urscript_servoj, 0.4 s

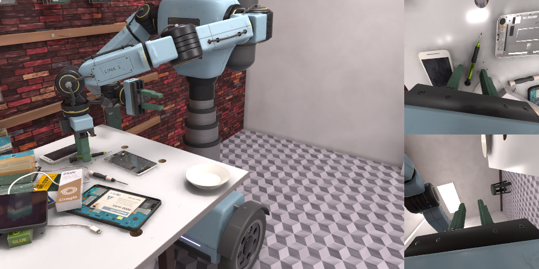R joints 41 37 -72 112 -43 24 3, 325 69 119, -5 100 1, -1 1 -100, 29. L joints 86 -6 -111 38 105 -75 22, 566 5 17, -1 0 -100, 34 94 -1, 39. Torso joints 194. Camera 1041 752 427, -75 -54 -39, -58 81 0
servoj([0.7083, 0.6372, -1.2504, 1.9624, -0.7469, 0.4202, 0.0543]) # right
rq_move(188) # right
servoj([1.5011, -0.0991, -1.9380, 0.6641, 1.8264, -1.3026, 0.3915]) # left
rq_move(164) # left
set_torso([0.194])

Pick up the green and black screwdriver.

servoj([1.4912, -0.1027, -1.9383, 0.6551, 1.8216, -1.2970, 0.3876]) # left
